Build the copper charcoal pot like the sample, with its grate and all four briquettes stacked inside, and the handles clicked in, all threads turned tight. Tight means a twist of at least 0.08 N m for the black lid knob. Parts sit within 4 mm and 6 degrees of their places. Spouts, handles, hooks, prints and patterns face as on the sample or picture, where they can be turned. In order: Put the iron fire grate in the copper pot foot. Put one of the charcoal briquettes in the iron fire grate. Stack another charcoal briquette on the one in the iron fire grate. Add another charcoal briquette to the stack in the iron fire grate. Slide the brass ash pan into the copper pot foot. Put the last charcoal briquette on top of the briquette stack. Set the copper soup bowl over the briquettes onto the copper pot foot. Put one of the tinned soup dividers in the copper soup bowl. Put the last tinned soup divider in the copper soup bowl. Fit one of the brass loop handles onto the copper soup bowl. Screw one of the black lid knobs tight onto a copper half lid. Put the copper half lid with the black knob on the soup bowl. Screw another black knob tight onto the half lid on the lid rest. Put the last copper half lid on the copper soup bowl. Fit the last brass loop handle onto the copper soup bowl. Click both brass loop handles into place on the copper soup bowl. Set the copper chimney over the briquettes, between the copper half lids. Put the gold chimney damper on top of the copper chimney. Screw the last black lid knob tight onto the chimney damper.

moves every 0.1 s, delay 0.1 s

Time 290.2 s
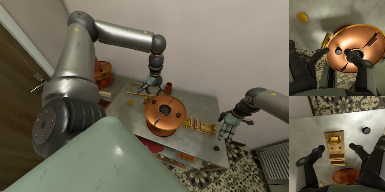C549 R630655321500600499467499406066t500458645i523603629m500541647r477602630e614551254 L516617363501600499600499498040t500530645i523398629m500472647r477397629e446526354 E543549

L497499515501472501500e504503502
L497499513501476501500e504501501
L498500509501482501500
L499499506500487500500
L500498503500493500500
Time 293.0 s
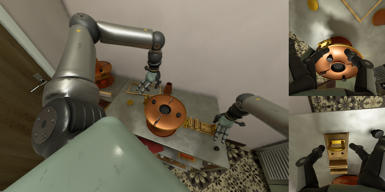C549 R629666324500600500469500405066t500458645i523603629m500541647r477602630e610558258 L515617371500600500589501545040t500530645i523398629m500472647r477397629e446527354 E543549

R500503497500500500500
R500499498
hold
hold
hold
Rt500504500m500497500
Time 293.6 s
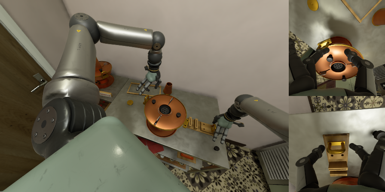C549 R629668324500600500469500405066t500458645i523603629m500541647r477602630e609562258 L515617371500600500589501545040t500530645i523398629m500472647r477397629e446527354 E543549

Rt500507500m500493500
Rt500510500m500490500
Rt500512500m500488500
Rt500512500m500488500
Rt500501500m500497499
Rt500507498i500498502m500486496r500498501
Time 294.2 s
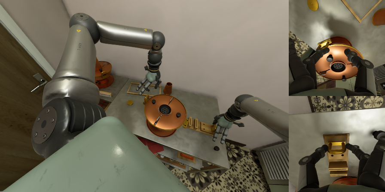C549 R629668324500600500469500405045t500468645i523603629m500531647r477602630e609562258 L515617371499600500589501545040t500530645i523398629m500472647r477397629e446527354 E543549

Rt500516495i500495504m500472490r500495504
Rt500523492i500492506m500465486r500494505
Ri500493505m500467487r500494505
Rt500526492i500494505m500465486r500494505
Ri500493504r500493505
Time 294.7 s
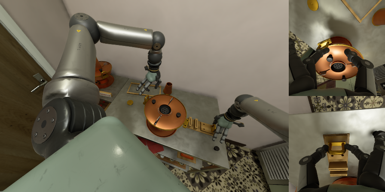C549 R629668324500600500469500405041t500469644i523595635m500528646r477597634e609562258 L515617371499600500589501545040t500530645i523398629m500472647r477397629e446527354 E543549

Rt500517496i500493504m500485495r500493505
Rt500488506i500509493m500522511r500508494
Ri500514490m500523510r500509493
Rt500488504m500521508r500508494
Rt500491502r500504497
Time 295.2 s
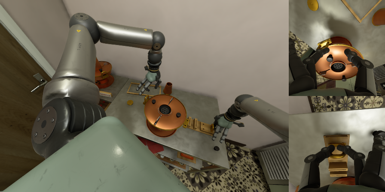C549 R629668324500600500469500405019t500481644i523600632m500517645r477597634e609562258 L515617371500600500589501545040t500530645i523398629m500472647r477397629e446527354 E543549

Rr500504496
Rt500497500r500504496
Rt500496500m500505500
Rt500493500m500508500
Rt500491500m500511500
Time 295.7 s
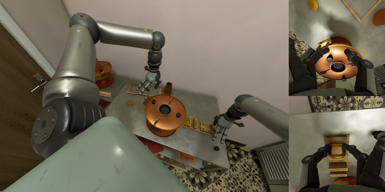C549 R629668324500600500469500405034t500473645i523602630m500525647r477598633e609562258 L515617371500600500589501545040t500530645i523398629m500472647r477397629e446527354 E543549

Rt500489500m500511500
Rt500489500m500511500
hold
hold
hold
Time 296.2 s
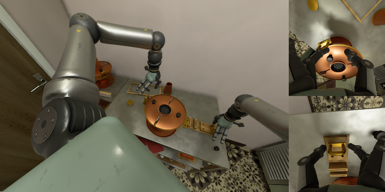C549 R629668324500600500469500405061t500460645i523602630m500539647r477598633e609562258 L515617371500600500589501545040t500530645i523398629m500472647r477397629e446527354 E543549

hold
hold
hold
R500500498
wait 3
R499500498
hold
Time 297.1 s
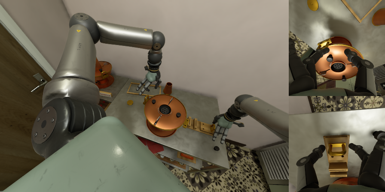C549 R629668324500600500469500405064t500459645i523602630m500540647r477598633e609562259 L515617371500600500589501545040t500530645i523398629m500472647r477397629e446527354 E543549

hold
hold
R500500497
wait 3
R496500499500501500500
R492500500500502500500
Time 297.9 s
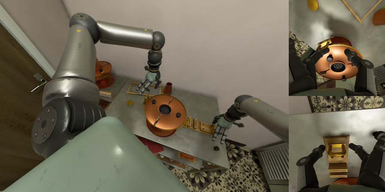C549 R629669324500600500469500405064t500459645i523602630m500540647r477598633e609562259 L515617371500600500589501545040t500530645i523398629m500472647r477397629e446527354 E543549

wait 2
R500499498
hold
Rt500502500m500498500
Rt500505500m500495500
Rt500509500m500491500
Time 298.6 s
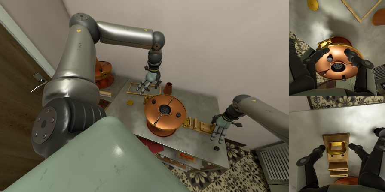C549 R627669324500600500468500405064t500459645i523602630m500540647r477598633e608562259 L515617371499600500589501545040t500530645i523398629m500472647r477397629e446527354 E543549

Rt500511500m500489500
Rt500512500m500488500
Rt500503499m500496499
Rt500510497i500498501m500484495r500502498
Rt500519494i500495504m500470489r500499501
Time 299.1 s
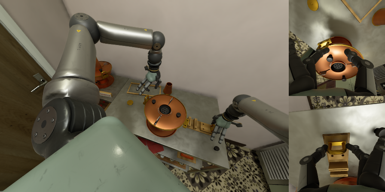C549 R627669324500600500468500405046t500467646i523602630m500531647r477598633e608562259 L515617371500600500589501545040t500530645i523398629m500472647r477397629e446527354 E543549

Rt500524492i500493506m500464485r500496503
Ri500494505m500465486r500495504
Rt500526492i500495503m500463486r500495504
Rt500525492i500496503r500495504
Ri500497502m500463485
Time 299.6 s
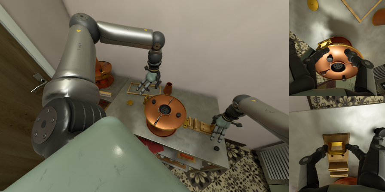C549 R627669324500600500468500405043t500469644i523591638m500529646r477592638e608562259 L515617371499600500589501545040t500530645i523398629m500472647r477397629e446527354 E543549

R499497498i500495503
R499487498i500497502
R499474498
R494460497500501500500i500498501
R486453497500502500500
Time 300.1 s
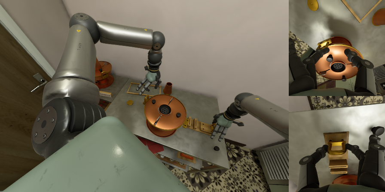C549 R627664324500600500468500405043t500469644i523588641m500530646r477588641e610559258 L515617371499600500589501545040t500530645i523398629m500472647r477397629e446527354 E543549

R473456495500504500500
R461464494500505501500i500498501
R454468494500506501500
R453469494500506500500i500497501r500501499
R453469494500506500500e495476501
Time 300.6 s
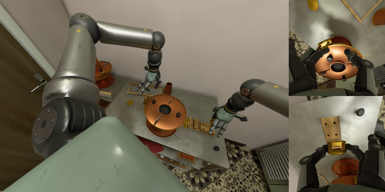C549 R611643322500600501460501408043t500469644i523584642m500530646r477588641e616544252 L515617371500600500589501545040t500530645i523398629m500472647r477397629e446528354 E543549

R453469493500506501500e491472504
R452469493500506501500i500496502e488471505
R453470493500506501500e486474506
R454470494500506501500e482472508
R455473494500506501500e482476508
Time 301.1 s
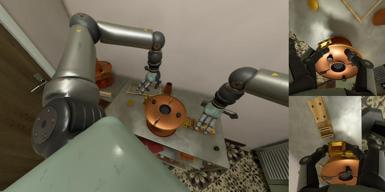C549 R584625318500600501449501414043t500469644i523579645m500530646r477584643e610527253 L515617371499600500589501545040t500530645i523398629m500472647r477397629e446527354 E543549

R462484494500505500500
R473498495500504500500
R486509497
R496514498
R501510499500500501500
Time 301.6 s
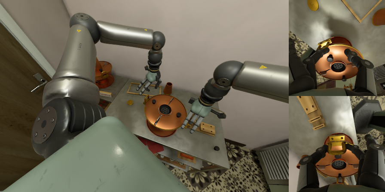C549 R569622317501600501443502418043t500469644i523578645m500530646r477584643e606525256 L515617371500600500589501545040t500530645i523398629m500472647r477397629e447527354 E543549

hold
hold
hold
hold
R500499498
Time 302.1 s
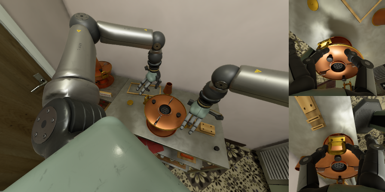C549 R569624317500600501443501418043t500469644i523578645m500530646r477584643e606526257 L515617371500600500589501545040t500530645i523398629m500472647r477397629e447527354 E543549

hold
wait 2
R500500498
R499502499499500500500
R499504500
R499505500499499500500
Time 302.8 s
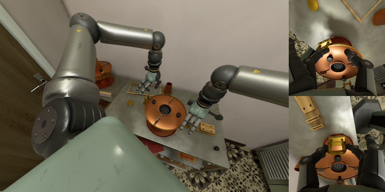C549 R569625317500600500443500418043t500469644i523578645m500530646r477584643e605527257 L515617371500600500589501545040t500530645i523398629m500472647r477397629e447527354 E543549

R499505500499499499500
R499505499499500499500
R500505499499500500500
R500505499
R500504498
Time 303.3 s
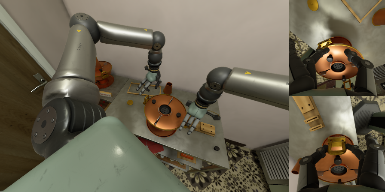C549 R568629317500600498444499417043t500469644i523578645m500530646r477584643e604529259 L515617371500600500589501545040t500530645i523398629m500472647r477397629e447527354 E543549

R500504498
R500504498
R500504499
R500504498
R500504498
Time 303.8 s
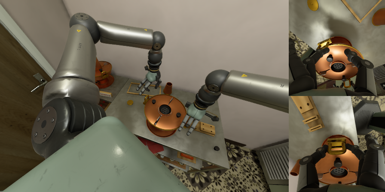C549 R568631317500600498444499417043t500469644i523578645m500529646r477584643e604531260 L515617371500600500589501545040t500530645i523398629m500472647r477397629e447527354 E543549

R500504498
R500504498
hold
R500499498
hold
hold
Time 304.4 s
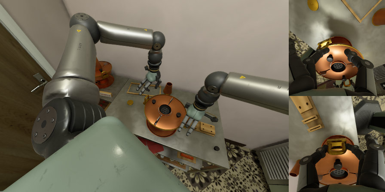C549 R568633317500600498444499417043t500469644i523578645m500529646r477584643e604532260 L515617371500600500589501545040t500530645i523398629m500472647r477397629e447527354 E543549

hold
hold
hold
Rt500514497m500478494r500502499 L496499496500496500500t500503500m500497500
Rt500501500m500498500r500501500 L490499494500491500500t500507500m500493500
Rt500499500m500501500 L485499492500486500500t500510500m500490500
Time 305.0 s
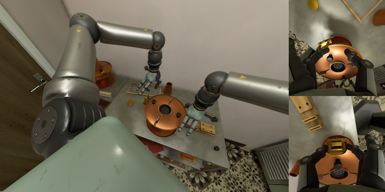C549 R568633317500600498444499417043t500469644i523578645m500530646r477584643e604531260 L515617371499600500588501547040t500530645i523398629m500472647r477397629e446528354 E543549

L482499490500483500500t500512500m500489500
Rt500499500r500499500 L481499489500482500500t500512500m500488500
Rm500501500r500499501 L481499490501481500500t500510500m500490500
Rt500496500i500504498m500504500r500502499 L483500491500483500500
R501498498t500491500i500514492m500509500r500511493 L486500491500486500500
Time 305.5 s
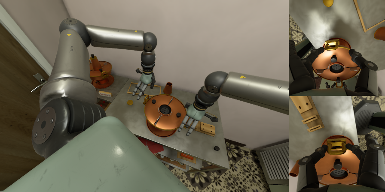C549 R568632317500600498444499417048t500466645i523578645m500532646r477584643e604531260 L506617367500600500570500572069t500544645i523398629m500457647r477397629e436531352 E543549

R501491499t500487500m500511500 L490502494500491500500
R500482499t500488500i500513492m500511500r500513490 L494504496500495500500
R500473498t500492500i500513491r500508493 L497503497
R501469497t500496500i500510492r500507494e495477495 L499500497500499501500
R504475494i500507494r500507494e496475492
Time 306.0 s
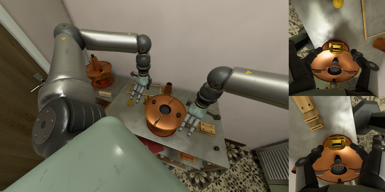C549 R569626317500600498444499417073t500454645i523595636m500544647r477596635e604528258 L501619364501600500558500582075t500547645i523398629m500454647r477397629e430534351 E543549

R507484491501501500500r500506495e502483490
R509494491i500502498
R507501493r500502498
R504503496
hold
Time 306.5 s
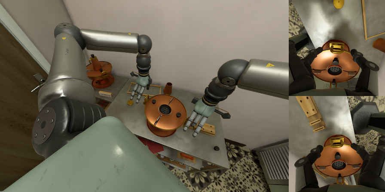C549 R572619315500600499443500418076t500453645i523602629m500546646r477602630e606520254 L501619364500600500557500582075t500547645i523398629m500454647r477397629e431534352 E543549

Rr500502498
Rr500503497
hold
hold
hold
hold
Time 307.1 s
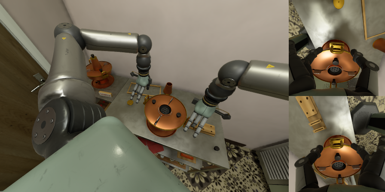C549 R572619314500600499443500418076t500452645i523602629m500546646r477600631e606520254 L501619364500600500557500582075t500547645i523398629m500454647r477397629e431534351 E543549

hold
R500511498501501501500 L499511499
R500525497 L499525500500500499500e502506502
R501538497501500500500 L500539499
R500545499 L501545499
R500543499 L500544498
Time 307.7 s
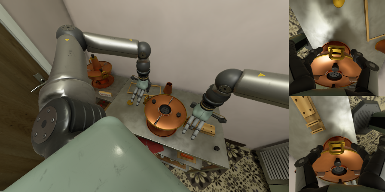C549 R572629314500600500442500418076t500452645i523602629m500546646r477600631e608527256 L501629365500600500557500582075t500547645i523398629m500454647r477397629e432536352 E543549

R500536499 L500537498
R500528498 L500528497
R500519497 L499519498e505512503
R500510497 L499509498e501510501
Re498502502 L500502498501500500500
